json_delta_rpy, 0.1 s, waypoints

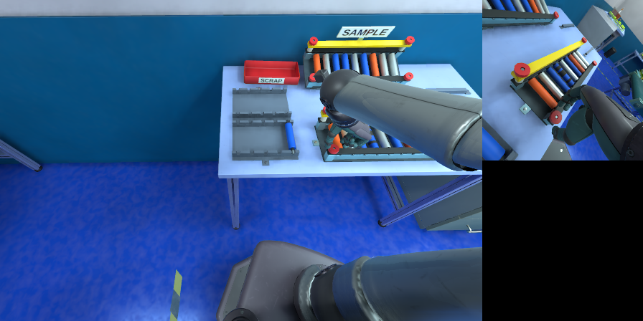R 448 44 78, -8 8 -99, 57 -81 -11, 41, tips 15 19 124, 24 75 126, 6 75 126, -10 40 66, -21 39 59. Base. Camera 6 177 573, 50 18 -85, 34 -94 0

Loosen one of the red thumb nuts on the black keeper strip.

{"arm": {"position": {"x": 0.3, "y": -0.2, "z": 3.4}, "rotation": {"roll": -2.3, "pitch": -1.0, "yaw": -9.5}, "thumb": {"thumb_x": 0.1, "thumb_y": 0.1, "thumb_z": 0.0}, "index": {"index_x": 0.3, "index_y": -0.2, "index_z": -0.1}, "middle": {"middle_x": 0.0, "middle_y": 0.1, "middle_z": 0.0}, "ring": {"ring_x": -0.1, "ring_y": 0.0, "ring_z": -0.2}, "little": {"little_x": 0.2, "little_y": 0.0, "little_z": 0.1}}, "base": {"forward": -0.8, "left": -0.4, "turn_left": 0.0}}
